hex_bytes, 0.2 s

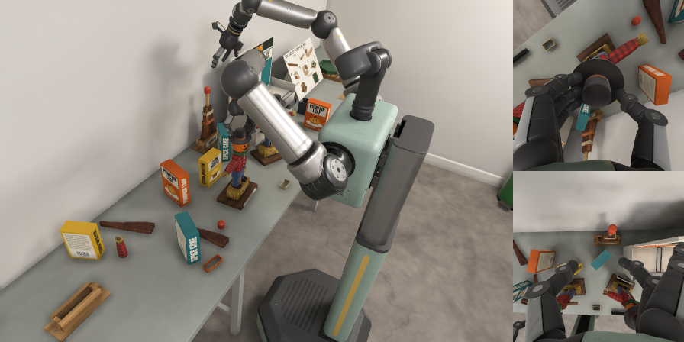R -118 612 1465, -38 91 17, 44 2 90, 62, tips 0 -41 145, 23 102 129, 0 39 147, -23 102 129. L -17 763 1164, 1 100 0, -89 0 -45, 51, tips 0 35 145, 23 -33 147, 0 -33 146, -23 -33 147. Base. Camera 1095, 4 63 77, 100 -6 0

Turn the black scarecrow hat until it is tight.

80080080080080080081D8008008008008008008008008008008008008127FE7FA7EC80E2A698C800800800800800800800800800800800800800800800
